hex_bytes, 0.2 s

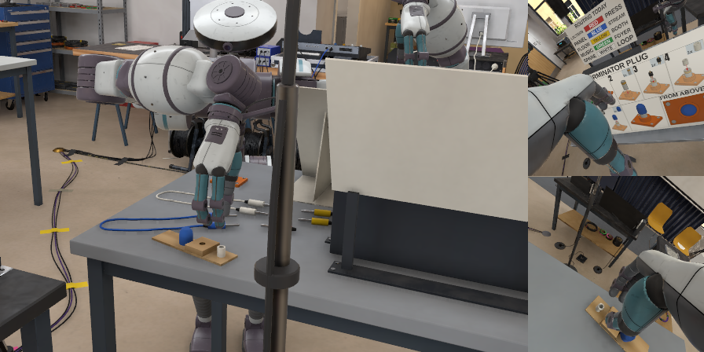R -69 429 1058, 0 100 1, -34 1 -94, 29, tips 21 33 153, 34 82 154, 9 82 154. L 367 227 1546, 0 100 -1, 0 1 100, 119, tips 22 14 152, 30 -130 154, 6 -130 154. Base. Camera 515, 1 32 95, 100 -3 0

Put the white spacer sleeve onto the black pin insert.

81383E890800800800C28800800800800800800800800800800800800800800800000800800800800800800800800800800800800
